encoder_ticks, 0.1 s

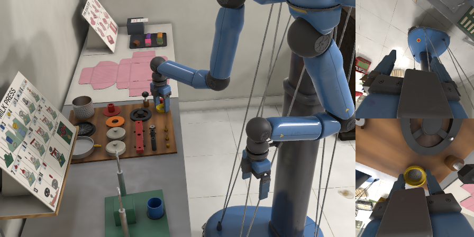R joints 61 3 90 0 -92 -83, 263 -541 35, 0 0 -100, 38 -93 0, 56. L joints 0 -35 141 0 -106 0, 219 215 154, 0 0 -100, 0 -100 0, 94. Torso joints 739. Base. Camera 790 1060 1115, -29 -77 -57, -92 39 -5
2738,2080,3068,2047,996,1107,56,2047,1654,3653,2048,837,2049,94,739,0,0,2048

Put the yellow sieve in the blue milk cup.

2733,2073,3092,2047,979,1111,46,2048,1653,3653,2048,838,2048,94,739,0,0,2048
